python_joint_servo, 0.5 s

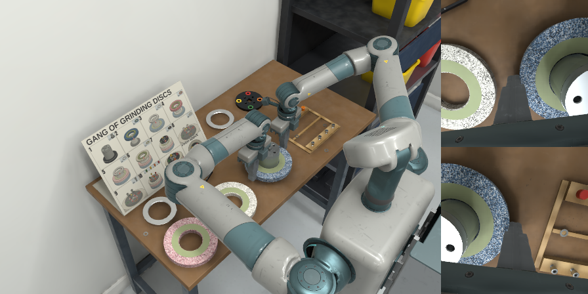R joints 108 58 -119 122 -90 75 -118, 502 -328 33, 0 -3 -100, 0 -100 3, 0. L joints 91 -2 -96 94 90 -86 96, 504 -135 33, 0 4 -100, 0 -100 -4, 0. Torso joints 659. Base. Camera -75 694 1275, 45 -51 -73, -77 -64 -2
right.servo_j([1.889, 1.008, -2.077, 2.129, -1.570, 1.310, -2.060])
right.gripper.move(0.000)
left.servo_j([1.582, -0.029, -1.667, 1.635, 1.574, -1.508, 1.668])
left.gripper.move(0.000)
torso.move(0.659)
base.move(0.000, 0.000, 0.000)

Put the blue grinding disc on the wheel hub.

right.servo_j([1.893, 1.041, -2.067, 2.121, -1.550, 1.303, -2.104])
left.servo_j([1.580, 0.005, -1.655, 1.676, 1.567, -1.486, 1.669])
